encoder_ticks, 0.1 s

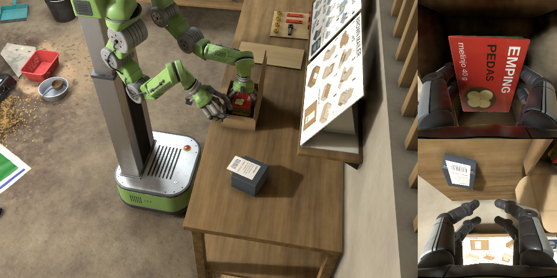R joints 26 -34 59 115 157 120 33, 471 -301 1056, 71 0 -71, 0 100 0, 26, tips 18 -21 147, 18 21 147, -18 21 147, -18 -21 147. L joints -27 2 46 54 133 130 -20, 494 -10 832, -1 0 -100, 100 0 -1, 78, tips 18 49 147, 18 -45 147, -18 -45 147, -18 48 146. Torso joints 717. Base. Camera 728 -1455 2286, -18 63 -76, 97 23 -4
2340,1662,2719,3351,3833,3412,2421,26,18,-21,147,18,21,147,-18,21,147,-18,-21,147,1746,2076,2575,2664,3564,3524,1819,78,18,49,147,18,-45,147,-18,-45,147,-18,48,146,717,0,0,2048

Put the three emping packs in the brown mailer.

2340,1661,2718,3352,3833,3412,2421,26,18,-21,147,18,21,147,-18,21,147,-18,-21,147,1747,2079,2545,2672,3590,3485,1843,74,18,50,147,18,-46,147,-18,-46,147,-18,49,146,717,0,0,2048
